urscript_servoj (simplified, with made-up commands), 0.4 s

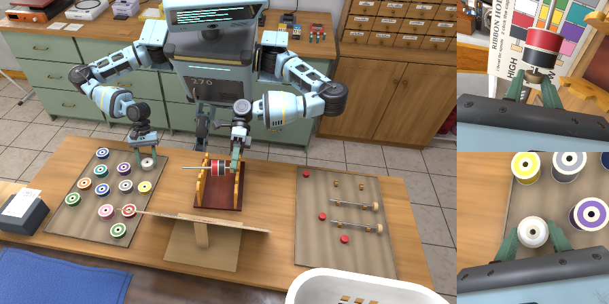R joints 97 59 -87 131 -134 68 58, 472 -207 36, 48 17 -86, 34 -94 1, 51. L joints 122 45 -100 128 -160 80 9, 581 167 206, 92 -1 -40, -40 -8 -91, 30. Torso joints 388. Base. Camera 1209 262 955, -67 -12 -73, -17 98 0
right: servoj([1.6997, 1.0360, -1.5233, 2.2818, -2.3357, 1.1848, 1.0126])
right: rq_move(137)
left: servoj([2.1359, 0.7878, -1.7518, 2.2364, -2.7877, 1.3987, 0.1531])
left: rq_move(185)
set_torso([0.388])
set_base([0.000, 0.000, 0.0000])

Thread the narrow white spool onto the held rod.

right: servoj([1.8208, 1.0317, -1.4273, 2.1837, -1.9656, 1.1278, 1.0036])
right: rq_move(159)
left: servoj([2.1405, 0.7886, -1.7485, 2.2382, -2.7840, 1.3998, 0.1521])
left: rq_move(254)
set_torso([0.386])
